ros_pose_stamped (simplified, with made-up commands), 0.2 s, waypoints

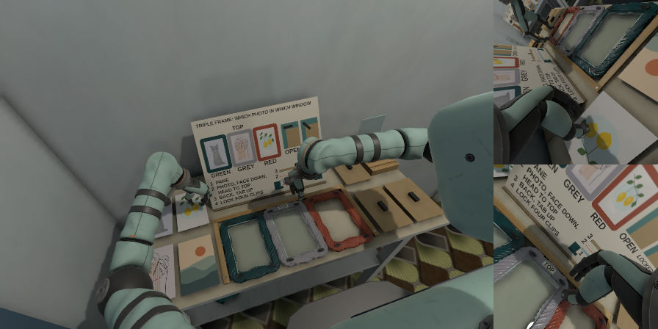R 466 -34 77, -31 1 -95, 95 -1 -31, 26, tips 12 20 104, 18 58 105, 4 58 105. L 552 275 57, 10 24 -97, -3 97 24, 21, tips 12 -22 104, 18 -56 106, 4 -57 105. Base. Camera 82 198 659, 69 -14 -71, -27 -96 -7
right_pose: {position: {x: 0.4657, y: -0.0337, z: 0.0774}, orientation: {x: -0.702, y: -0.695, z: 0.108, w: 0.112}}
right_gripper: {position: 0.0256}
right_thumb: {thumb_x: 0.0124, thumb_y: 0.0200, thumb_z: 0.1041}
right_index: {index_x: 0.0179, index_y: 0.0579, index_z: 0.1054}
right_middle: {middle_x: 0.0036, middle_y: 0.0584, middle_z: 0.1051}
left_pose: {position: {x: 0.5519, y: 0.2750, z: 0.0572}, orientation: {x: -0.007, y: 0.991, z: 0.122, w: 0.051}}
left_gripper: {position: 0.0212}
left_thumb: {thumb_x: 0.0123, thumb_y: -0.0225, thumb_z: 0.1043}
left_index: {index_x: 0.0177, index_y: -0.0559, index_z: 0.1057}
left_middle: {middle_x: 0.0036, middle_y: -0.0566, middle_z: 0.1049}
base: {forward: 0.0000, left: 0.0000, turn_left: 0.000}

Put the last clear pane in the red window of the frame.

right_pose: {position: {x: 0.4753, y: -0.0807, z: 0.0997}, orientation: {x: -0.705, y: -0.699, z: 0.085, w: 0.086}}
right_gripper: {position: 0.0225}
right_thumb: {thumb_x: 0.0124, thumb_y: 0.0190, thumb_z: 0.1041}
right_index: {index_x: 0.0180, index_y: 0.0569, index_z: 0.1054}
right_middle: {middle_x: 0.0026, middle_y: 0.0584, middle_z: 0.1051}
left_pose: {position: {x: 0.5519, y: 0.2746, z: 0.0574}, orientation: {x: -0.007, y: 0.991, z: 0.123, w: 0.051}}
left_gripper: {position: 0.0216}
left_thumb: {thumb_x: 0.0123, thumb_y: -0.0225, thumb_z: 0.1046}
left_index: {index_x: 0.0177, index_y: -0.0561, index_z: 0.1057}
left_middle: {middle_x: 0.0036, middle_y: -0.0568, middle_z: 0.1050}
base: {forward: 0.0001, left: 0.0002, turn_left: 0.000}
